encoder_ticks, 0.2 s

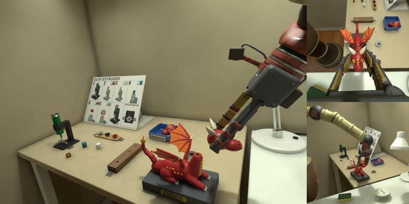R joints 13 16 68 44 29 75 42, 598 4 174, -21 52 -83, 93 38 0, 49. Torso joints 251. Camera 276 -184 371, 58 77 -27, 77 -62 -11
2193,2224,2826,2553,2373,2899,2523,49,251

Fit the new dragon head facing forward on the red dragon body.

2182,2209,2837,2566,2379,2886,2525,40,251
